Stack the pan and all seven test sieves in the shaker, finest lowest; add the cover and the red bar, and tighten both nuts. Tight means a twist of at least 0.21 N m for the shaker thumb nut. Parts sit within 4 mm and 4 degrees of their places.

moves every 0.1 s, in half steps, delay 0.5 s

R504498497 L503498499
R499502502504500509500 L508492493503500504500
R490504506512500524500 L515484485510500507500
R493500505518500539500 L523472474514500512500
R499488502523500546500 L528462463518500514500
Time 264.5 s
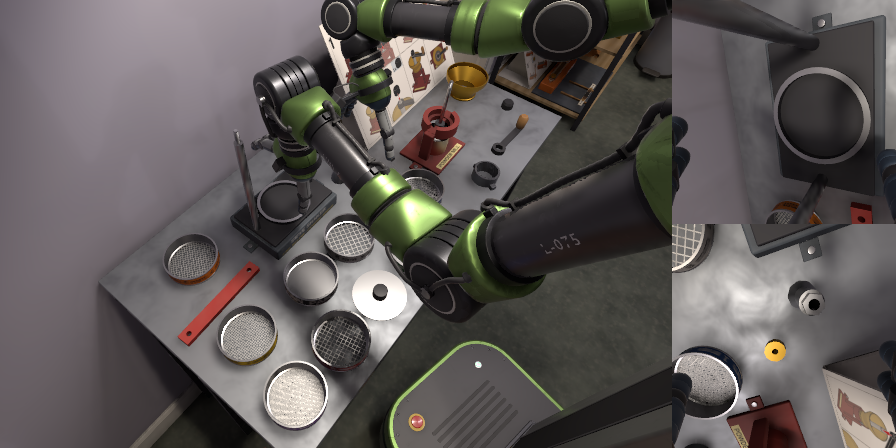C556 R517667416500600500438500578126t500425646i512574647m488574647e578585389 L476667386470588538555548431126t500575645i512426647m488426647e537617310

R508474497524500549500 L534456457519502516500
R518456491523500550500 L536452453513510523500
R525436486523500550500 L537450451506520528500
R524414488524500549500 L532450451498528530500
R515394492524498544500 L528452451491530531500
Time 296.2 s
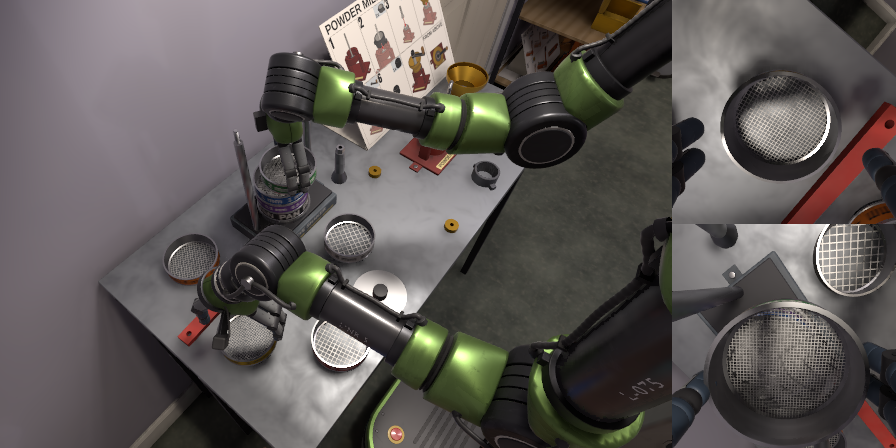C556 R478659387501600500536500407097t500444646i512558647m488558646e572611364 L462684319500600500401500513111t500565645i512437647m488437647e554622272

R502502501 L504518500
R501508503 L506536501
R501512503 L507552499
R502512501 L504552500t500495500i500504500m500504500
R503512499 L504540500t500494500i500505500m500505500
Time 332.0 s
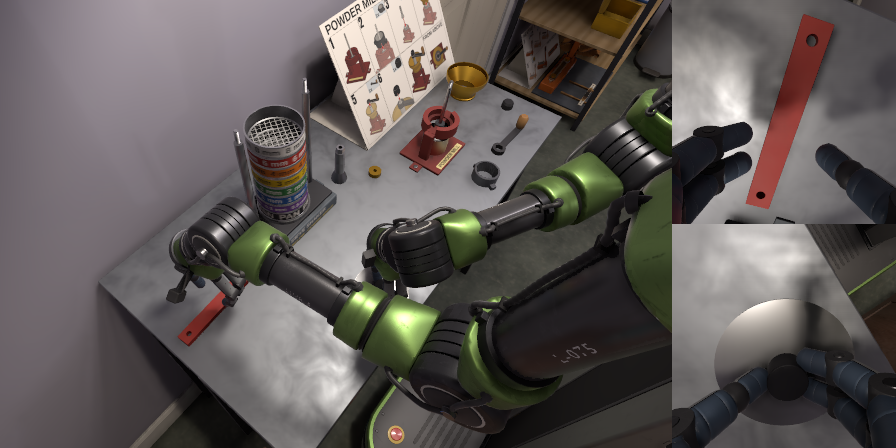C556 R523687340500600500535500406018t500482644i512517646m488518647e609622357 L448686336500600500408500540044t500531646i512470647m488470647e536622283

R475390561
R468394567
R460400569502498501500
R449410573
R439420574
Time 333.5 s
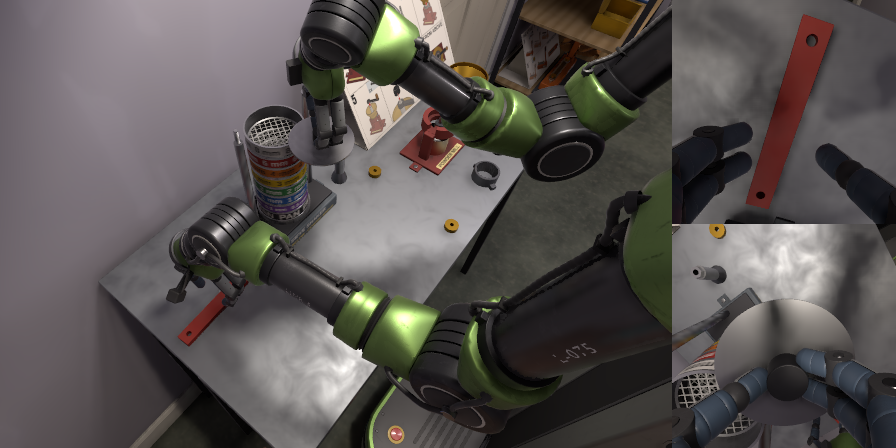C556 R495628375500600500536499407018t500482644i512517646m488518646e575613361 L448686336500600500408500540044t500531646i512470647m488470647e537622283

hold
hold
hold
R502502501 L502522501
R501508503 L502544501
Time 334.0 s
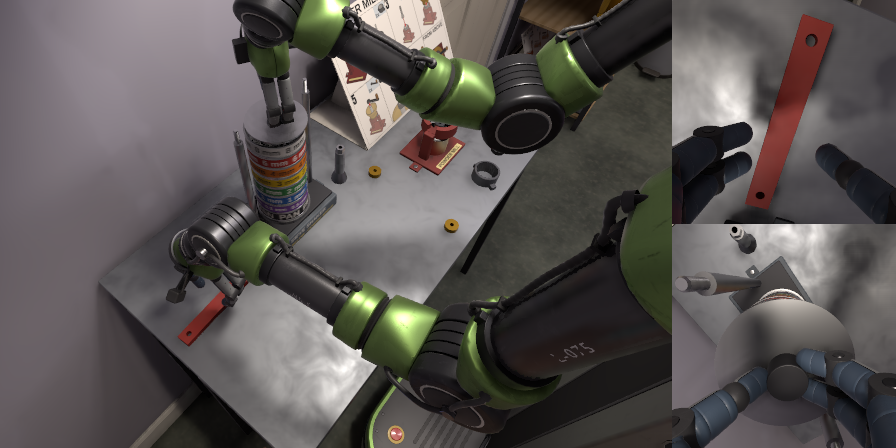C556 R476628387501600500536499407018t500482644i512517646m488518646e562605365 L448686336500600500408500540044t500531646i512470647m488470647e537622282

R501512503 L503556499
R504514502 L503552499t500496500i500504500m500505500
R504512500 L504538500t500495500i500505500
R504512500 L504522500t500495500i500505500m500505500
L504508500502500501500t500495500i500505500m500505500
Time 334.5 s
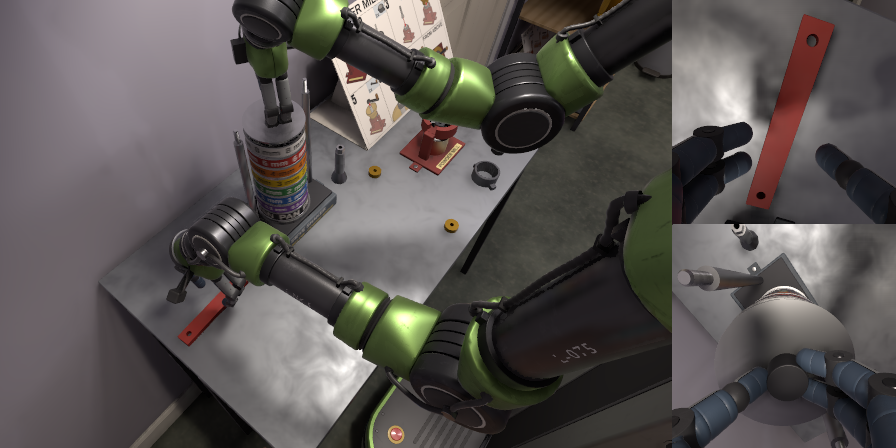C556 R475629388500600500536500407018t500482644i512517646m488518646e562605365 L448686336500600500408500540044t500531646i512470647m488470647e537622283

L503502499t500495500i500505500m500505500
Lt500495500i500505500m500505500
Lt500495500i500505500m500502500
Lt500495500i500505500m500500499
Lt500501500i500505500
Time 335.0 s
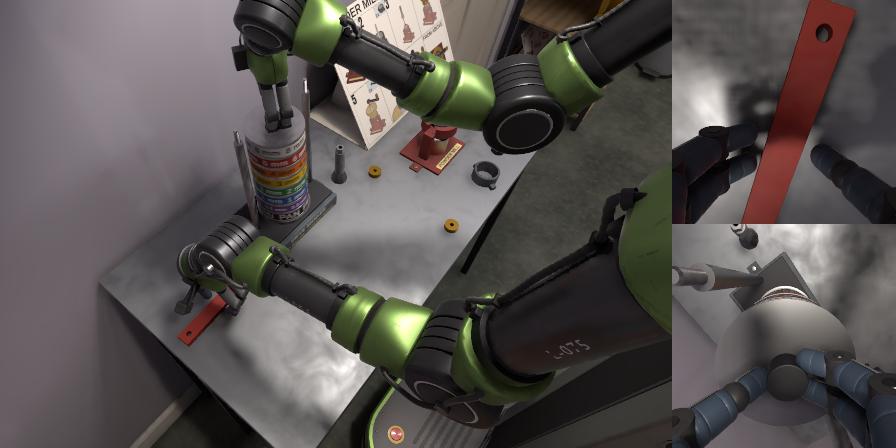C556 R475632388500600500536500407018t500482644i512517646m488518646e563605365 L448697336500600500408500540036t500527646i512474647m488475647e535621284

Lt500501500i500505500
Lt500496498i500502499m500503499
Lt500487496i500507497m500508498
Lt500480492i500512495m500514496
Lt500480492i500514495m500515496
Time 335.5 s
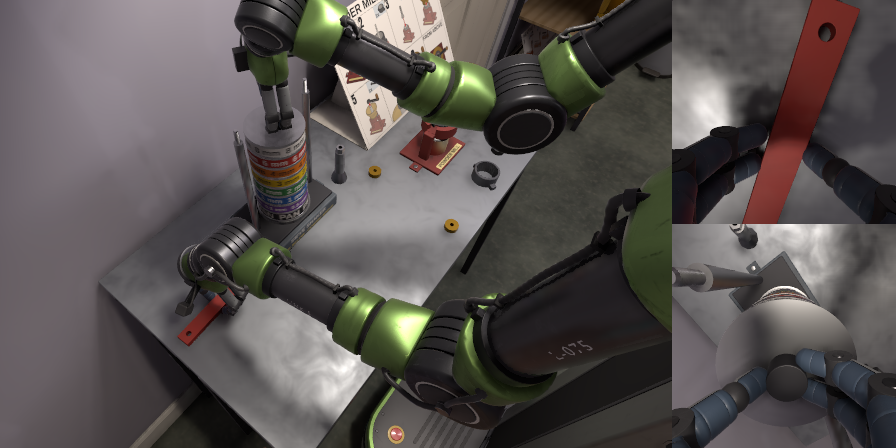C556 R475632388500600500536500407018t500482644i512517646m488517646e563605365 L448697336500600500408500540026t500522646i512480647m488477647e535621283

hold
hold
Lm500515495
hold
L503500499
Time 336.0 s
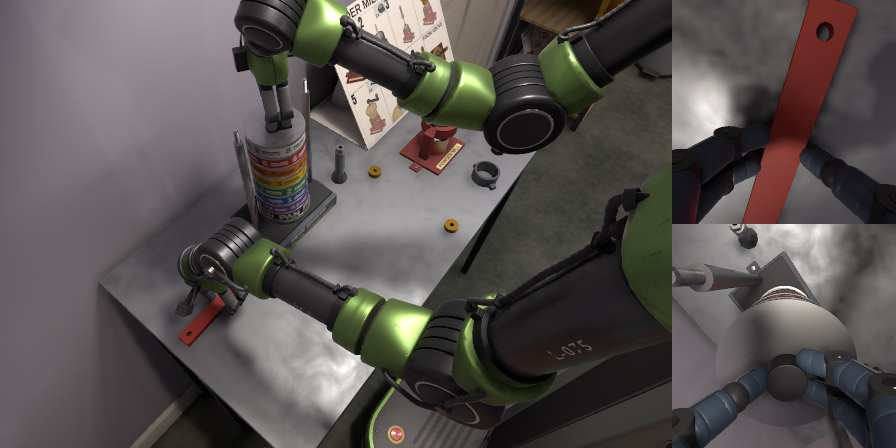C556 R475632388500600500536500407018t500482644i512517646m488517646e563605365 L448697336500600500408500540022t500519645i512482646m488478646e535621283

hold
Rt500516494i500486495
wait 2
R503500499t500509497i500493497m500492497 L503474499
R503498499t500501500i500500501m500500501 L504446502
Rt500499500i500502500m500502500 L505410507500500500500
Rt500498500i500503500m500503500 L511388513
R503498499t500497500i500504500m500504500 L519374519498502499500
R504492500t500492500i500509500m500509500 L526372525t500483493i500515494
R504472500t500490500i500510500m500509500 L528372528499502497500
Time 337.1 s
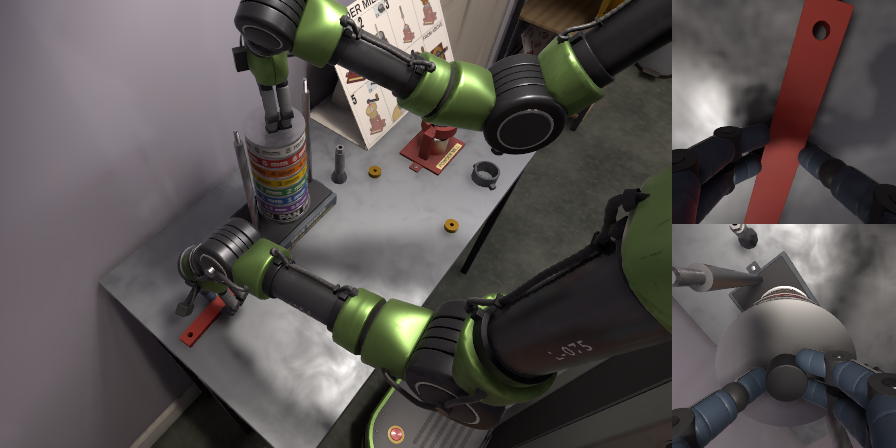C556 R475632388500600500536500407018t500482645i512517646m488517646e563605365 L448697336500600500408500540021t500518645i512482646m488478646e535621283

R512452499500498500500t500496500i500504500m500504500 L529372531499502497500
R539450498500496500500t500499500i500502500m500501500 L529372531499504497500
R573464495500492500500 L529372531
R604494491500488500500 L531372532
R620520490500484500500 L532372534499502497500
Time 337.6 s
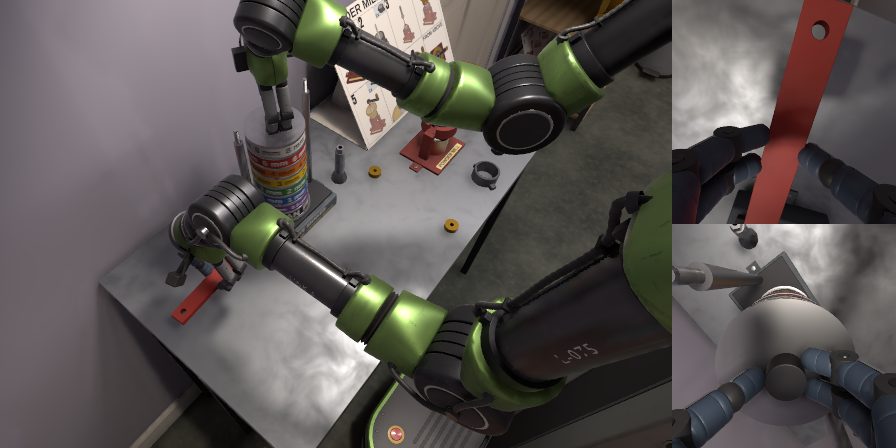C556 R475632388500600500536500407025t500478645i512520646m488521646e563605365 L450677338500600500409500541021t500518644i512482646m488478646e538622282

R623548489500484500500 L533378544499504497500
R617566491501484498500 L534384556
R610580492499484497500 L539398572
R606586492498484499500 L542414587
R604588491500484500500 L544436602499502497500
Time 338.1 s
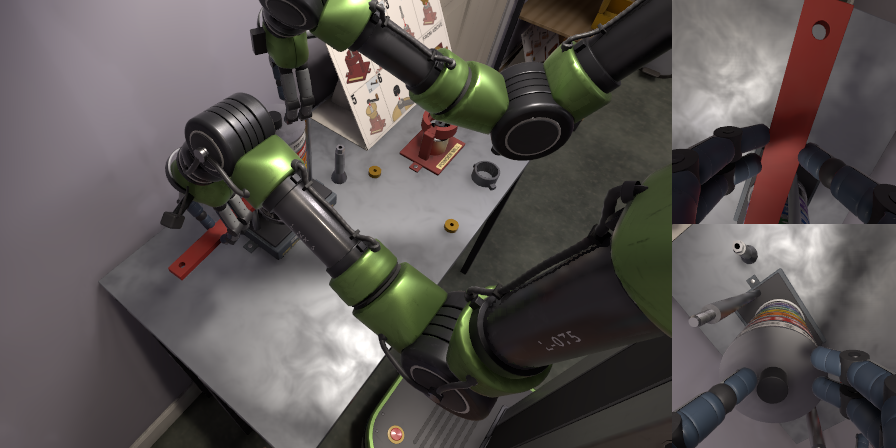C556 R485624387499600500540500408037t500472645i512527646m488527646e569609365 L456647345501600500410501543021t500518644i512482646m488478646e535621286

R604588491500484500500 L546456612
R605588489500484500500 L545474618
R605588489500484500500 L543488617
R605588489500484500500 L536502595
R604588491500484500500 L527512570500500500500
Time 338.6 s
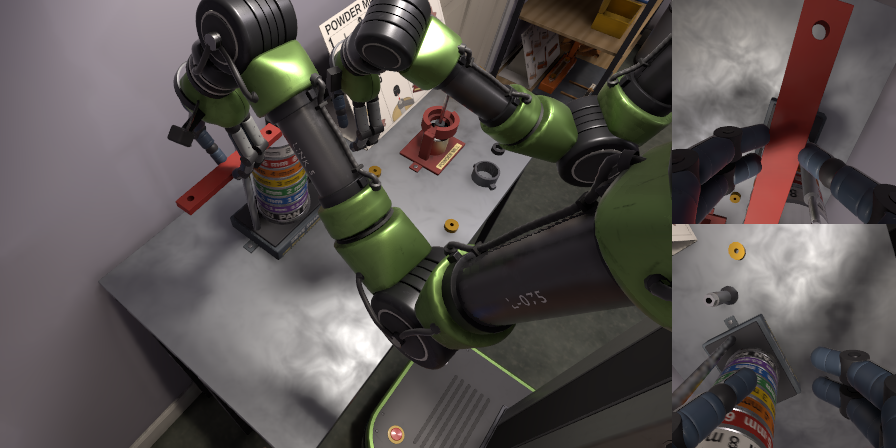C556 R510639385500600500551500414037t500472645i512527646m488527646e597620363 L464623358502600499410502544021t500518644i512482646m488478646e526617299

R602588490500486500500 L515512537
R603588488500486500500 L508506515
R601590487500484500500
R599586488500484500500 Lt500484494m500516494
R586572491500486500500
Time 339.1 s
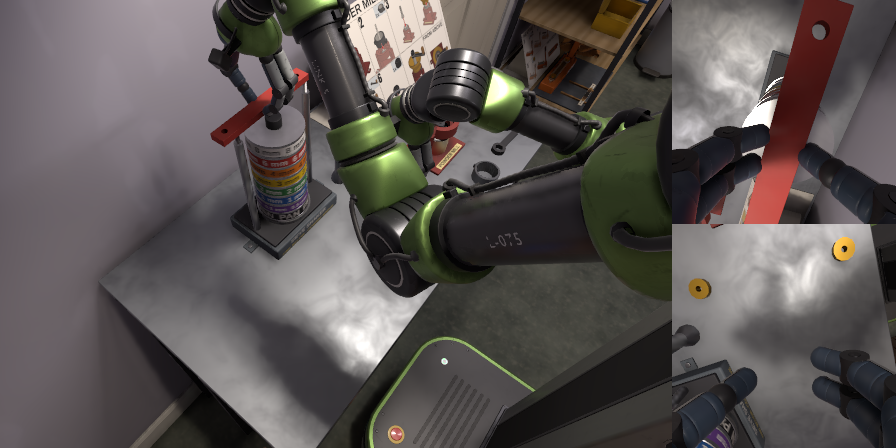C556 R533659383500600500562500421037t500472645i512527646m488527646e627622360 L473618383503600498411504545021t500518644i512482646m488478646e524610315

R567556492500490500500
R539532493
hold
R505504498
R501500498
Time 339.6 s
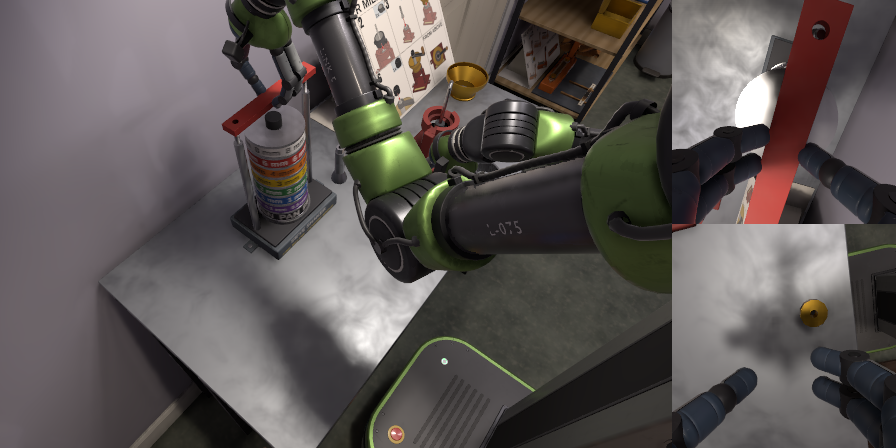C556 R555678381500600500570500429037t500472645i512527646m488527646e652616356 L475619388503600498411504545021t500518645i512482646m488478646e525609318

hold
hold
hold
L500498496
R500498496
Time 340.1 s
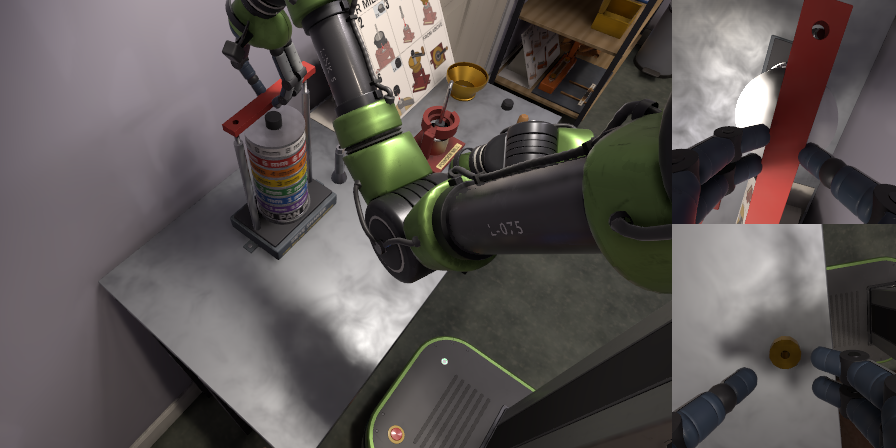C556 R564686380500600500574500432037t500472645i512527646m488527646e660612354 L475619388503600498411504545021t500519645i512483646m488479646e525609318

L500498496
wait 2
R501520498 L502500496500504500500
R501542498 L501502498500508500500
R501556498 L501504498500508500500
R501554498 L501504498
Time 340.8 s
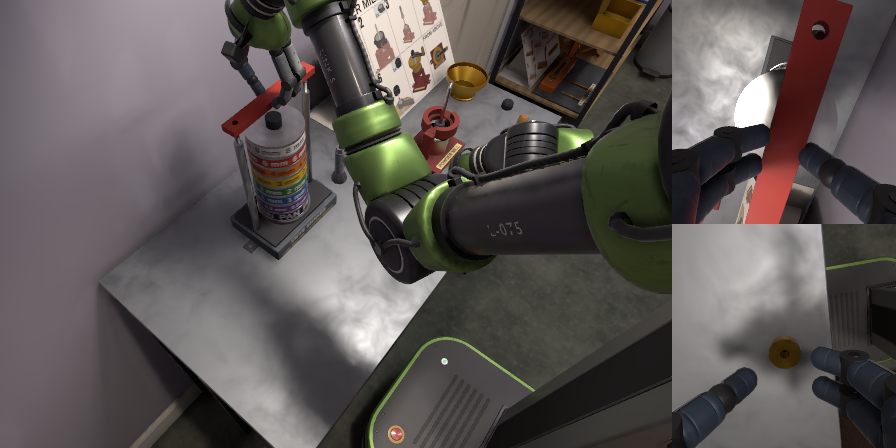C556 R563686380500600500574500432037t500472645i512527646m488527646e660612354 L475620388503600498411504545021t500519645i512483646m488479646e525609317

R501536498 L501508498
L502512496
L502510496
L502504496500500500500
hold
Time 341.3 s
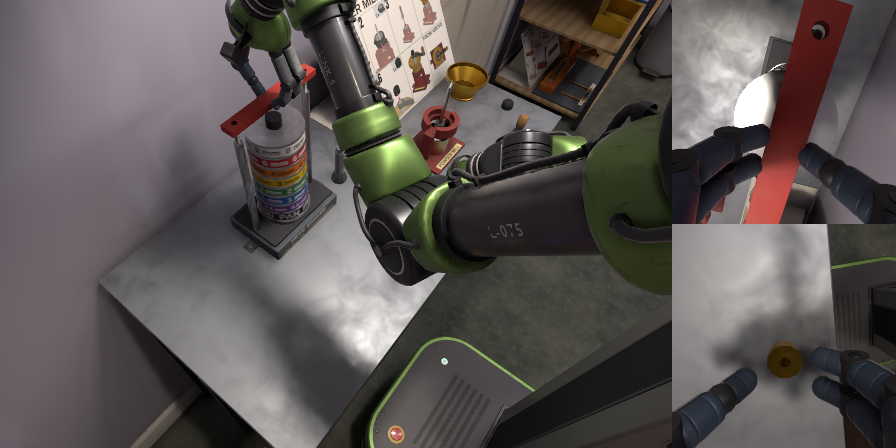C556 R563692380500600500574500432037t500472645i512527646m488527646e658613354 L475620388503600498412504548021t500519645i512483646m488479646e525609317

hold
R501502498t500503500i500496500m500496500 L501508498
R501506498t500504500m500495500 L501516498
Ri500496500 L501522498
Rt500504500i500496500m500495500 L502520496
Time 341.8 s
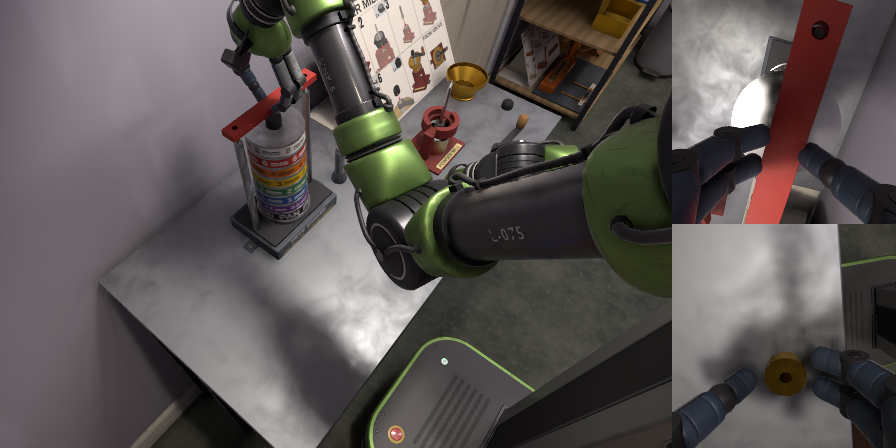C556 R563696380500600500573500432037t500472645i512527646m488527646e657614354 L475622388503600498413504549021t500519645i512483646m488479646e525610316

Rt500504500i500496500m500495500 L502518496
Ri500496500 L501514498
Rt500504500i500496500m500495500
Rt500499500i500496500m500501500
Ri500496500
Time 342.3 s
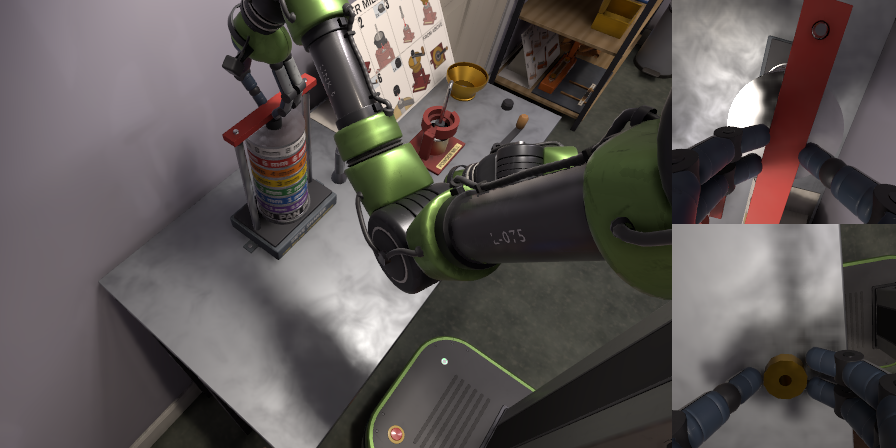C556 R563697380500600500574500432030t500476645i512523646m488523646e657614354 L475625388503600498413504549021t500519645i512483646m488479646e526611315

Rt500501500i500501500m500499500
Rt500509497i500496498m500493498
R500496500t500512496i500493497m500490497 Lt500488496i500511496m500512496
R498476499t500510497 Lt500496499i500504499m500504499
R495450497t500510497i500491498m500489497 L502498496t500501500i500499500m500499500
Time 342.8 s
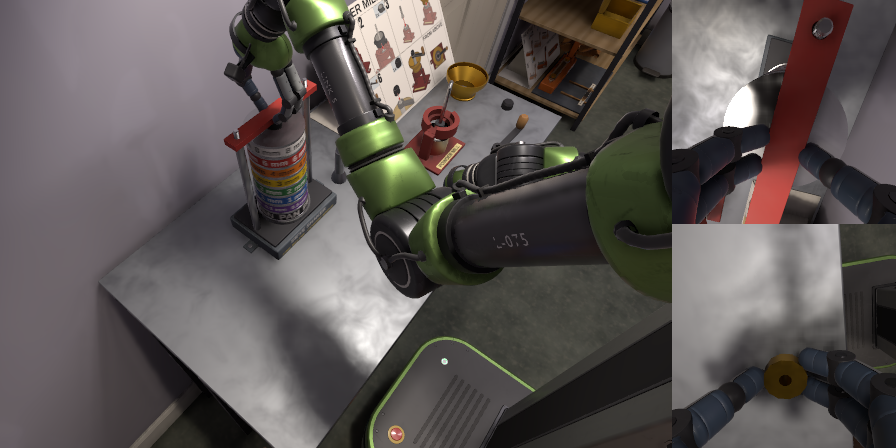C556 R564697380500600500574500432024t500478645i512518647m488520647e657614354 L475628388503600498413504548021t500519645i512483646m488479646e526611314

R479422496t500512496i500490497m500488496 Lt500502500i500498500m500498500
R460402495500502500500t500513496i500490497m500487496 L501498498t500503500i500497500m500497500
R434400493500504500500t500515495i500489496m500486495 Lt500504500i500496500m500496500
R417408491500506500500t500517493i500487495m500485494 L499492497t500509500i500491500m500493500
R406416490500506500500m500484494 L501472494m500496500
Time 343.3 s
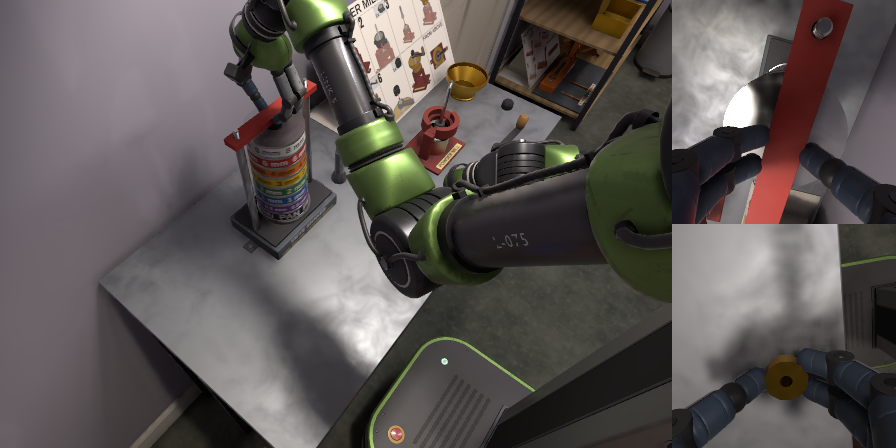C556 R563695380500600500573500432021t500480644i512517646m488519647e657614354 L475628388503600498413504548022t500519645i512482646m488478646e526611314

R402418490500506500500 L504452488t500503500i500496500m500500501
R400418489500506500500 L517450464
R400418489500506500500 L528464433
R402418490500506500500 L533490402499500502500m500501500
R402418490500506500500 L529514384501498503500
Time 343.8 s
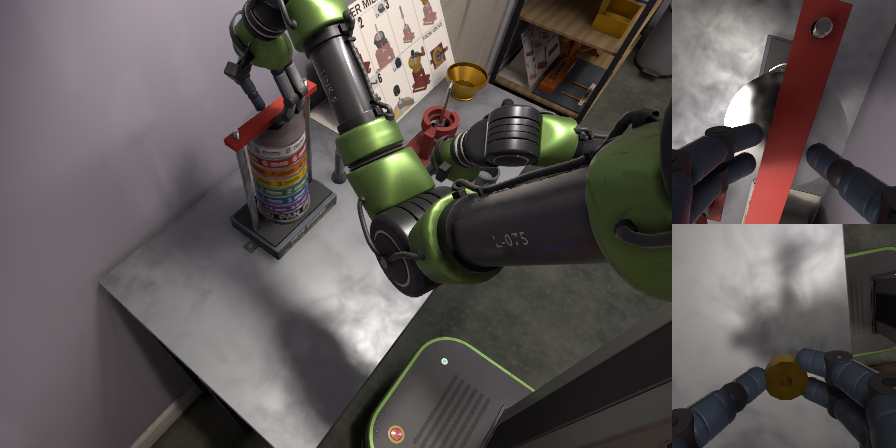C556 R551675379500600500572500430019t500481644i512517646m488518647e652616357 L475627388503600498413504549035t500526645i512475646m488472646e526611314

R402418490500506500500 L513538380
R402420490500508500500 L496556383502496501500
R401420491500508500500 L479570392502496501500
R401420491500506500500 L470578397501496503500
R401418491500506500500 L466580401499494502500
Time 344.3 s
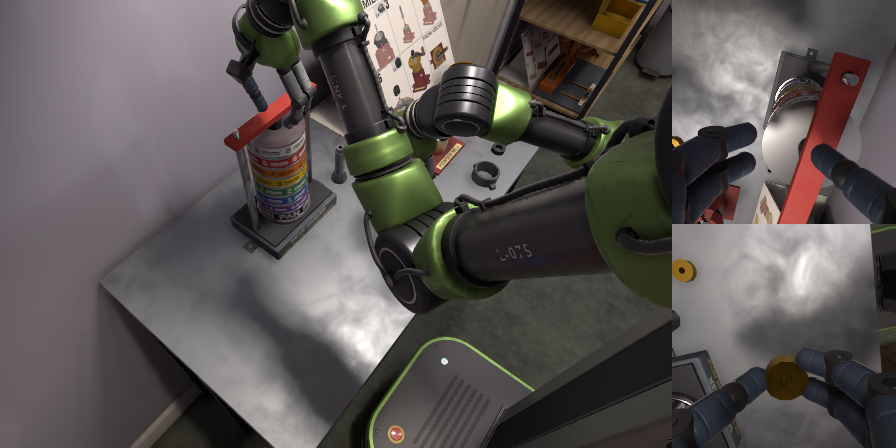C556 R529658378500600500568500427019t500481644i512517646m488518647e628622361 L479620376502600498413503548038t500528645i512473646m488473647e528613310

R404418490500506500500 L466578406501494503500
R404418490500506500500 L472566420
R404418490502506501500 L480550438
R401422491501506503500 L490528463499498502500
R396430491499506502500
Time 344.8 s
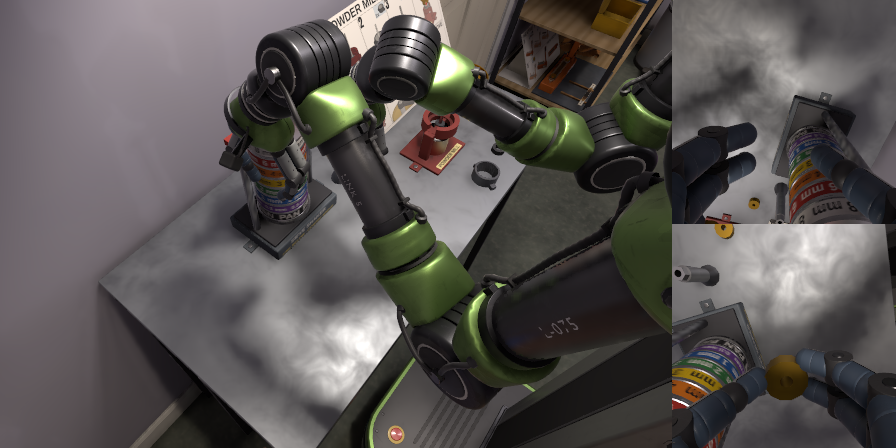C556 R509642376500600500565500424019t500481644i512517646m488518647e600621361 L477632354501600500411501546037t500528645i512473646m488473647e538621288

R389446492 L500502496
R389464492
R409488493
R434506493501502503500
R466510496
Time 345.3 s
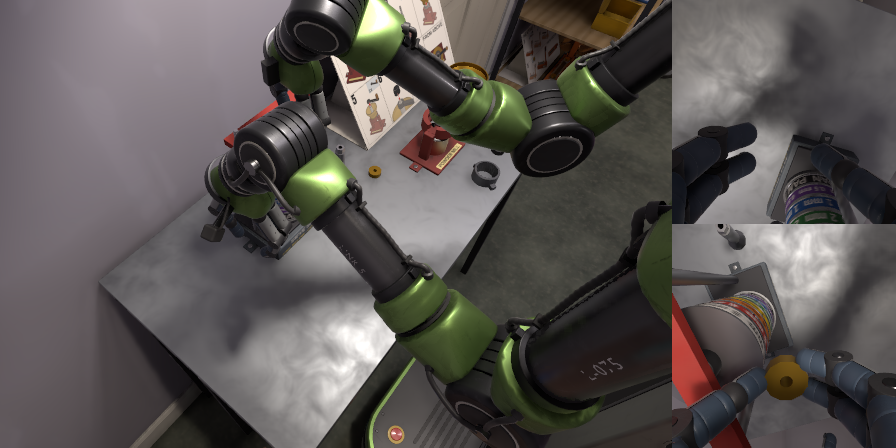C556 R484623374500600500561500421019t500481644i512517646m488518647e573611361 L470646337500600500410500544037t500527645i512473646m488473647e546623277

R489506499
hold
R504500502
hold
hold
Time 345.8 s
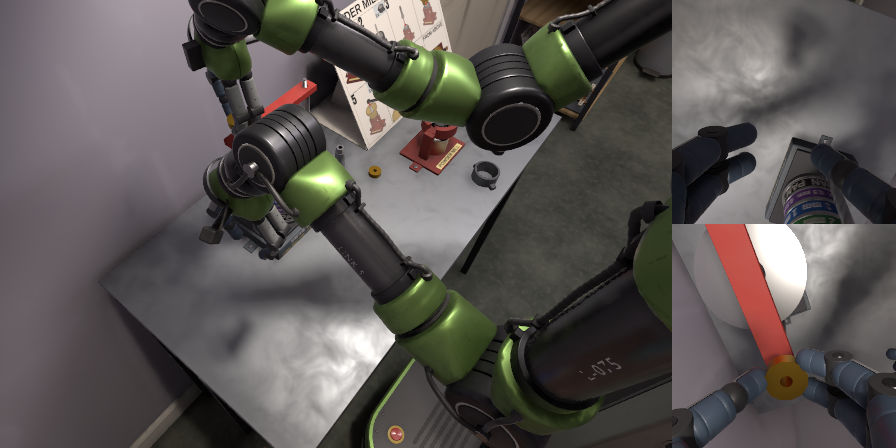C556 R464618372501600500560499420019t500481644i512517646m488518647e554598360 L470646337500600500410500543037t500527645i512473646m488473647e546623277

hold
R504498500 L504498502
R506498501
hold
L504500502
R504498502
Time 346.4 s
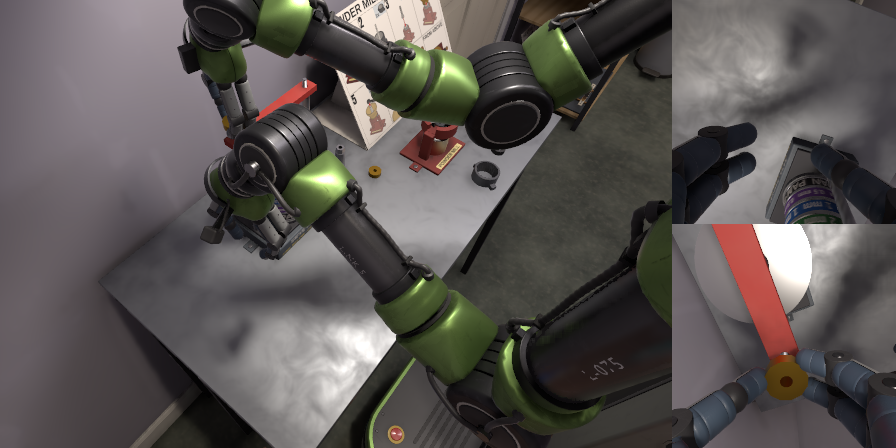C556 R462619372500600500559500419019t500481644i512517646m488518647e553597359 L470646337500600500410500543037t500527645i512473646m488473647e546623277

hold
hold
R504502502
R504506502t500516494m500483493
R504512500
R504512500
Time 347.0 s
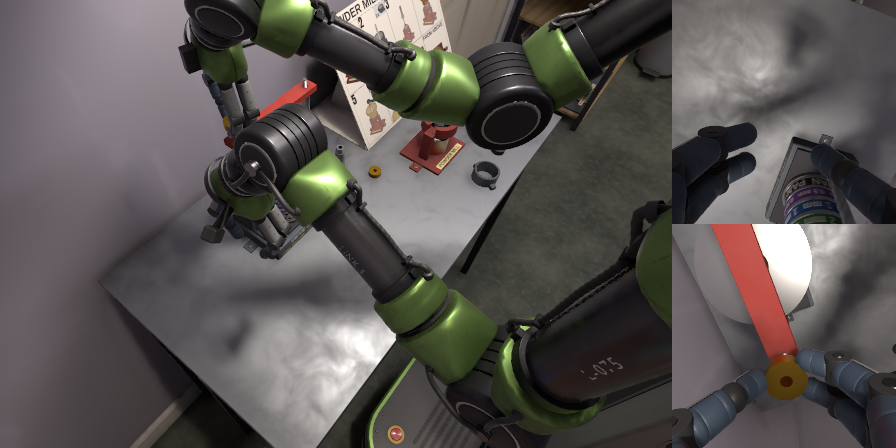C556 R463619372500600500559500419019t500481644i512517646m488518647e553597360 L470646337500600500410500543037t500527645i512473646m488473647e546623277

R503512499
R502512501500500500500
hold
hold
hold
R503498499t500512496i500490497m500487496
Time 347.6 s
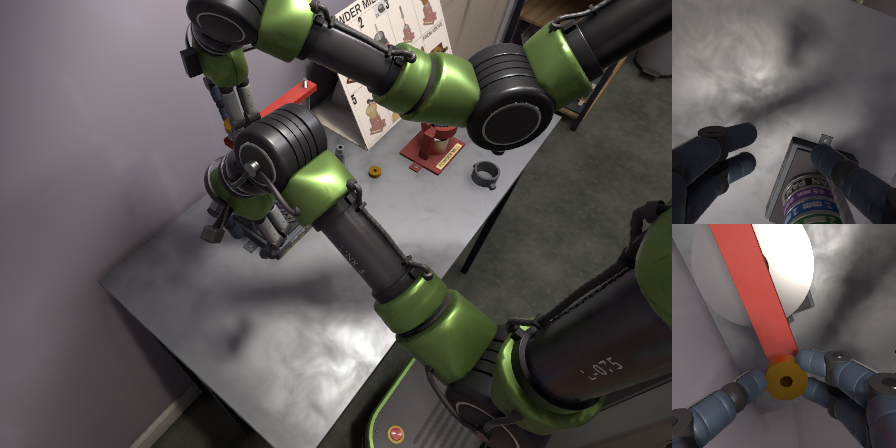C556 R463621372500600500559500419019t500481644i512517646m488518646e554598360 L470646337500600500410500543037t500527645i512473646m488473647e546623277

R503496499t500504499i500497499m500496499
Rt500499500i500501500m500501500
Rt500498500i500502500m500502500
R503496499t500497500i500503500m500503500
R503492499t500496500i500504500m500504500
R506472501t500491500i500511500m500509500
R512452504t500496500i500506500m500504500
R540450510i500505500m500503500
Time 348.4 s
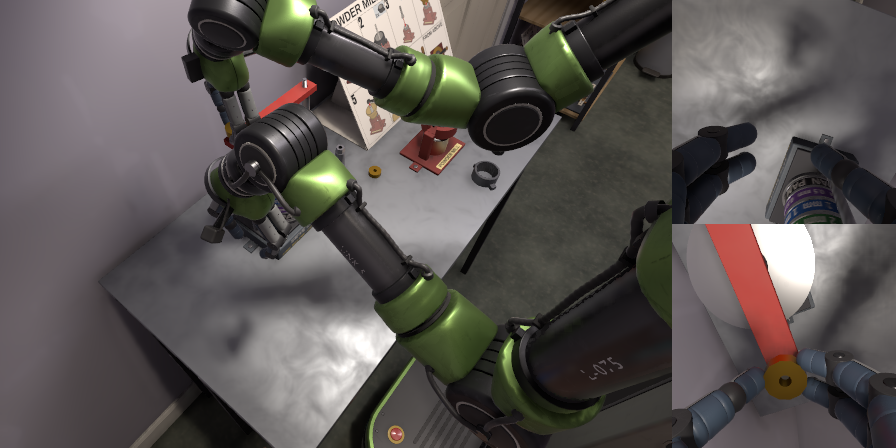C556 R463623373500600500559500419023t500479645i512518646m488519647e554598360 L470646337500600500410500543037t500527645i512473646m488473647e546623277

R570462516
R602478524
R620490529
R629502533
R630514536501498498500
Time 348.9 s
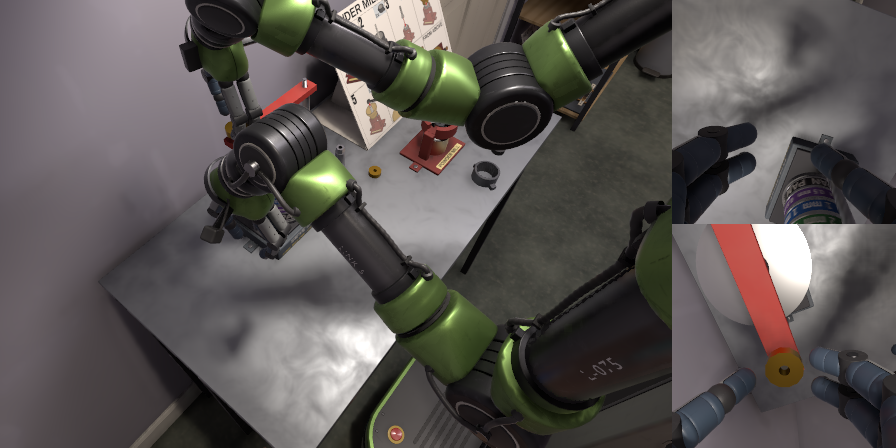C556 R463618373500600500559500419037t500472645i512526646m488526647e553597360 L470646337500600500410500543037t500527645i512473646m488473647e546623277

R623532541
R613550547499496497500
R597572553499494497500
R581588556499492497500
R562600555501492498500
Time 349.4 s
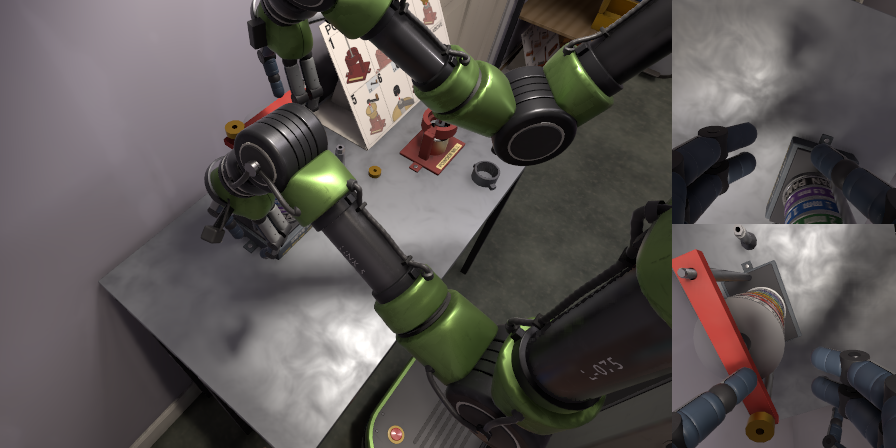C556 R486614378499600500559501419037t500472645i512527646m488526647e566607362 L470646337500600500410500543037t500527645i512473646m488473647e546623277

R547608556500492500500
R539612554500492500500
R537614555502492501500
R535614554502492501500
R535614554502492501500
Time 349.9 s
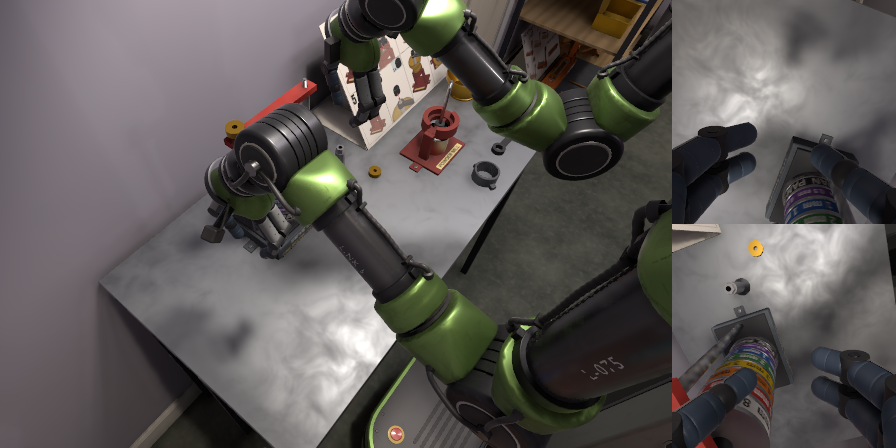C556 R508628389500600500563500422037t500472645i512527646m488526647e588618365 L470646338500600500410500543037t500527645i512473646m488473647e546623277

R534614556502490501500
R534614556501490503500
R535614554499490502500
R533610553499492502500
R529594544502494501500
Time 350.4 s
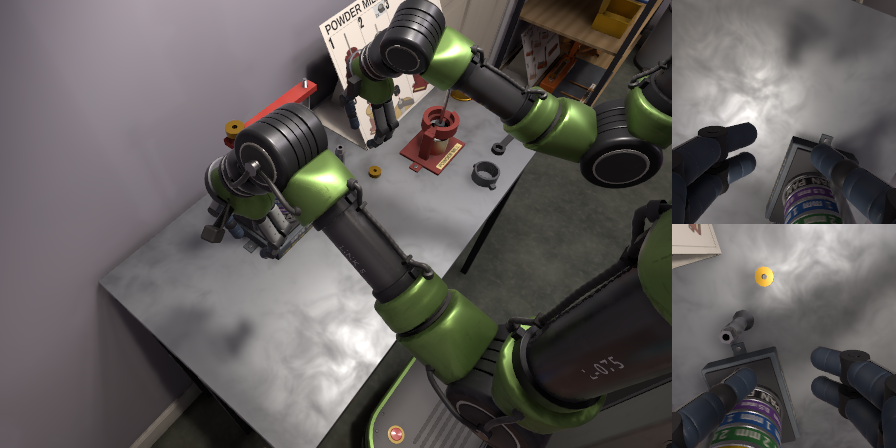C556 R516653402501600500567500426037t500472645i512527646m488526647e605622365 L470646338500600500410500543037t500527645i512473646m488473647e546623277

R523572534502496501500
R513540518
R507518508502498501500
hold
hold
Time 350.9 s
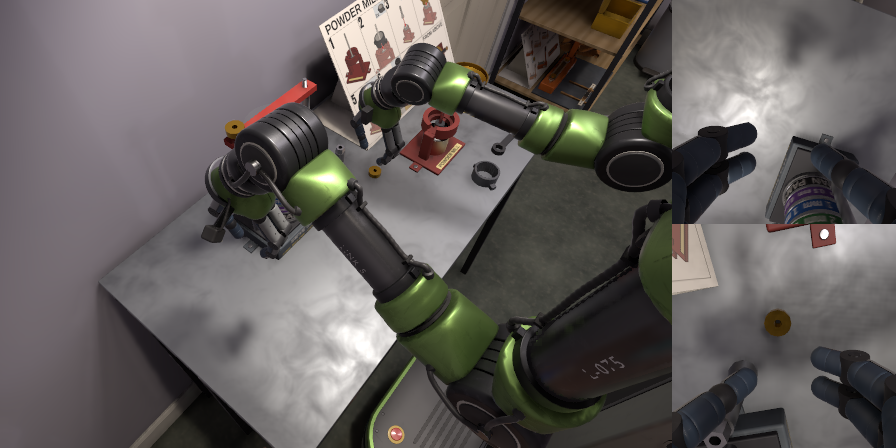C556 R522676413500600499572499431037t500472645i512527646m488526647e613623363 L470646338500600500410500543037t500527645i512473646m488473647e546623277

hold
hold
hold
hold
R499498497
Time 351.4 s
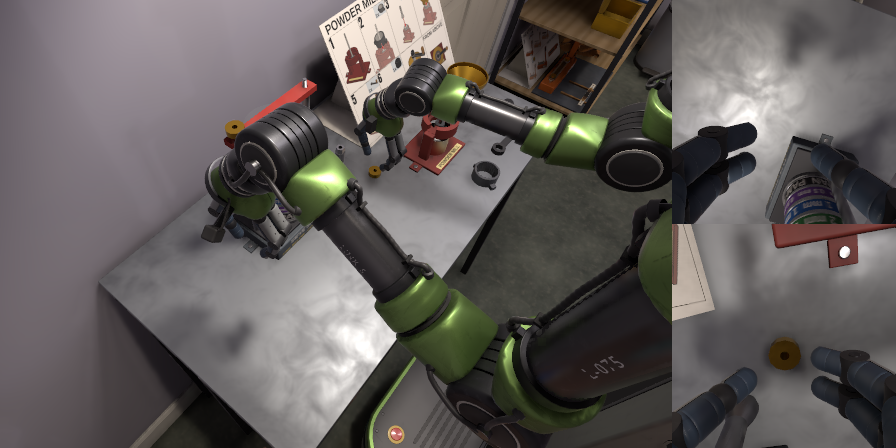C556 R525686417500600500574500432037t500472645i512527646m488526647e613623363 L470646338500600500410500543037t500527645i512473646m488473647e546623277

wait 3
R502520501 L499478515
R502540501 L493456535
R503554499 L488430557
R501554498t500503500i500497500m500496500 L485414573
R501540498t500504500i500496500m500495500 L483404581
R503522499t500504500m500495500 L483400586
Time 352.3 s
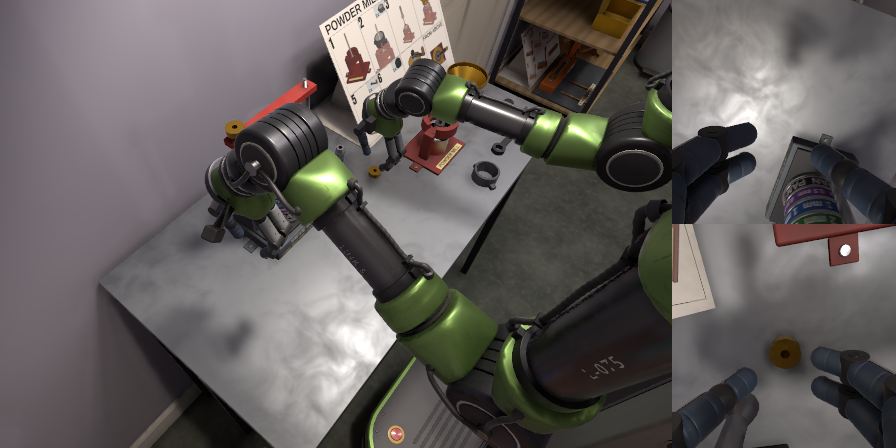C556 R525686417500600500574500432037t500472645i512527646m488526647e613623363 L470646338500600500410500543037t500527645i512473646m488473647e546623277

R503508499t500504500i500496500m500495500 L484398587
Rt500504500i500496500m500495500 L483402584
Rt500504500i500496500m500495500 L485420580
Rt500504501i500496501m500495500 L485448571
Rt500499500i500496500m500500499 L491490552
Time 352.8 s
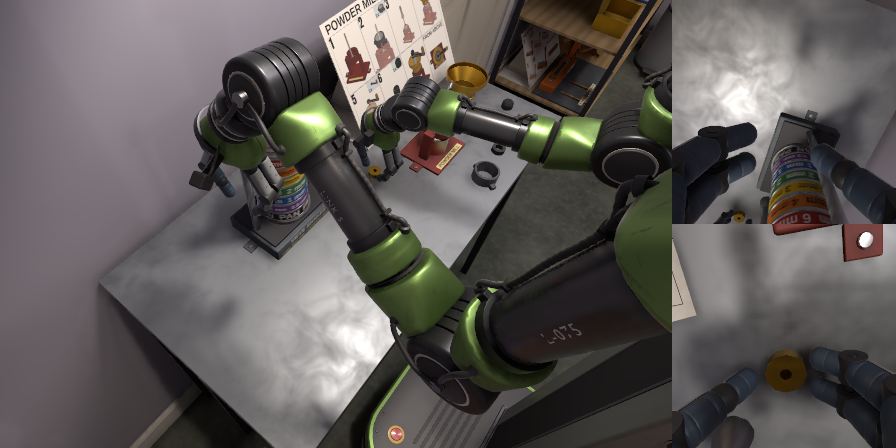C556 R524696417500600500574500432033t500475645i512525646m488524647e612622364 L467632350500600500410500543037t500527645i512473646m488473647e535621289

R501494498i500496500m500500499 L495522531
R501472498t500502499i500499499m500498499 L499528511
R499444497t500510497i500495498m500492498
R492408494t500517495i500492497m500488497 L501504498
R482384491t500514496m500489497
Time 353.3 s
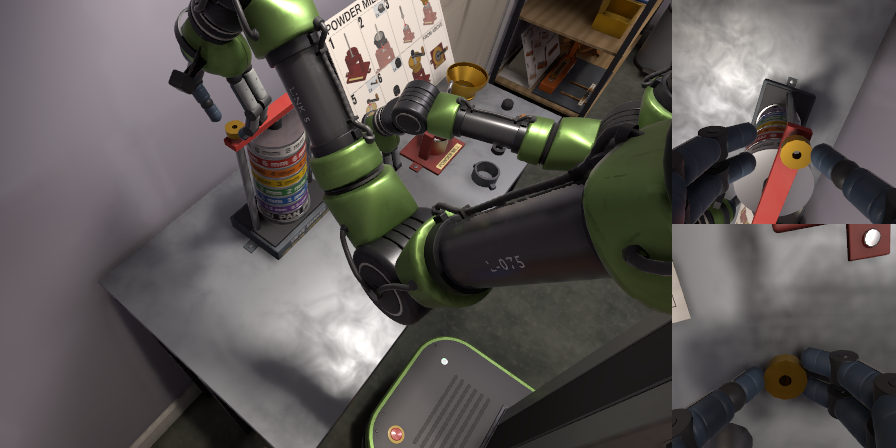C556 R525697417500600500574500432023t500479645i512520646m488519647e612622364 L463613368500600500410500543037t500527645i512473646m488473647e521612309

R472370490t500513495i500490497m500488496
R464368486t500514494i500488496m500485495
R459370483t500516493i500487495m500484494
R457370482498498499500t500518493i500485495m500483494
R457370482t500517493m500483493
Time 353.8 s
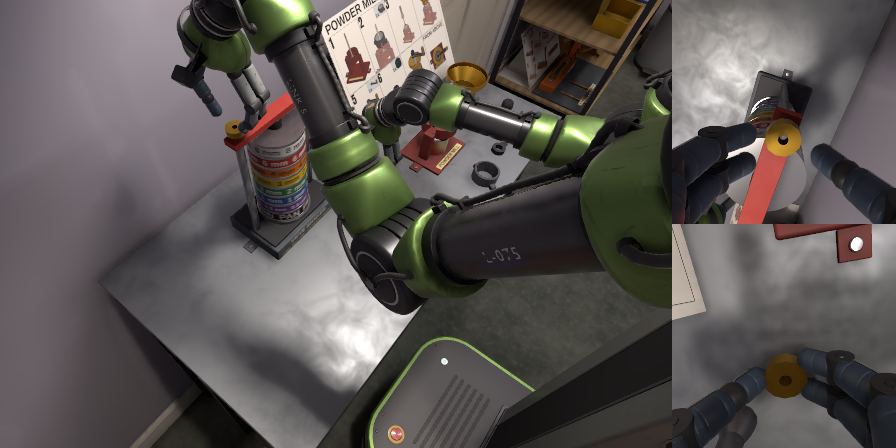C556 R524689417500600500574500432020t500481645i512518646m488518647e613623364 L463617373500600500410500543037t500527645i512473646m488473647e521612310

R457370482
R457370482
R457370482
R454370480500498500500
R448376478
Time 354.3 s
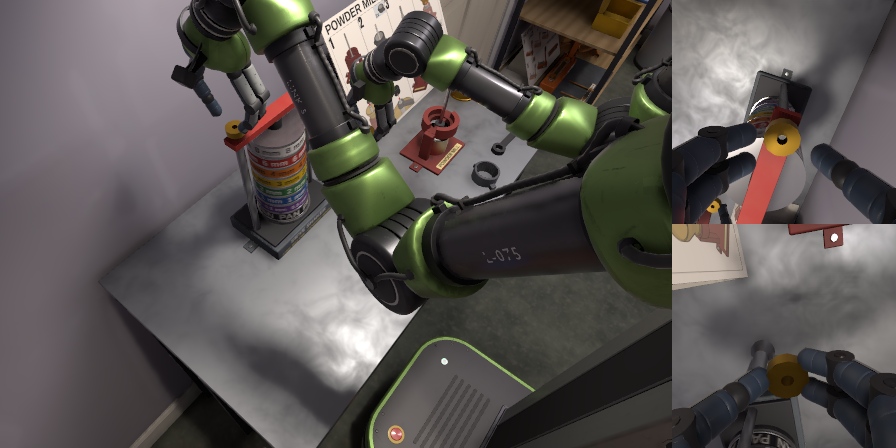C556 R517663415500600500574500432019t500482645i512518646m488518647e606622366 L462617373500600500410500543037t500527645i512473646m488473647e521612310

R429398472
R414426466
R416464467
R433494472
R462508482
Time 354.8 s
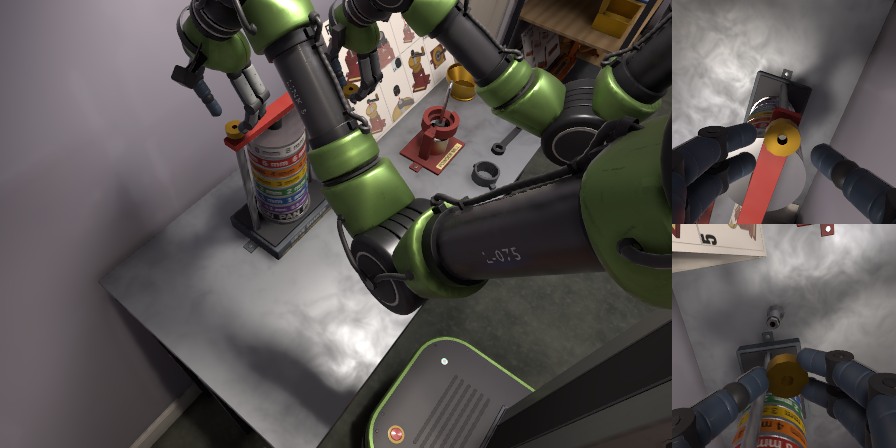C556 R506632411500600500574500433018t500482645i512517646m488518647e590618371 L462617373500600500410500543037t500527645i512473646m488473647e521612310

hold
hold
hold
hold
hold
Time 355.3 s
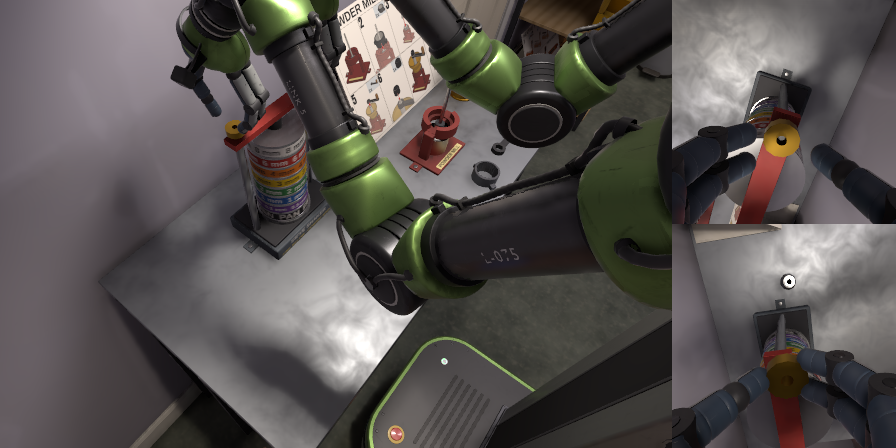C556 R490618405500600500575500434018t500482645i512517646m488518647e572610374 L462617373500600500410500543037t500527645i512473646m488473647e521612310

hold
R499502497 L503506499
R499506497 L503514499
R501510498 L504520497
R503512499 L504522497
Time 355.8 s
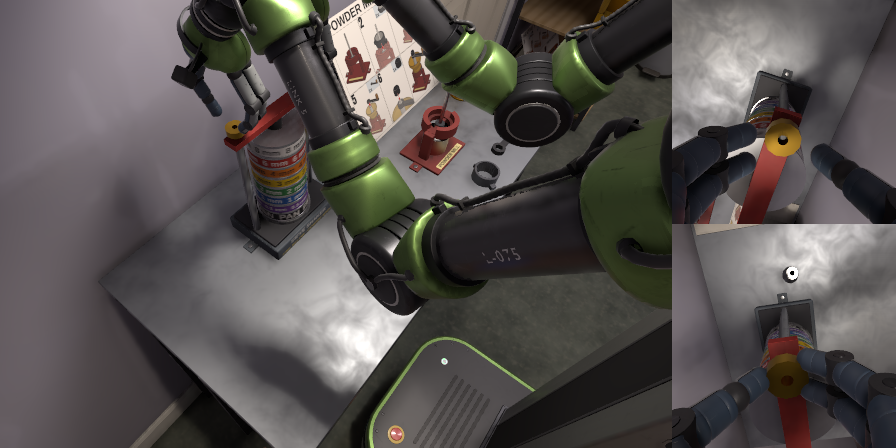C556 R488619404500600500575500434018t500482645i512517646m488518647e571610373 L462617373500600500410500543037t500527645i512473646m488473647e521612310

R503514499 L503520499
R501514498 L503514499
Rt500516494m500482493 L503508499
R501504498
L501500498
hold
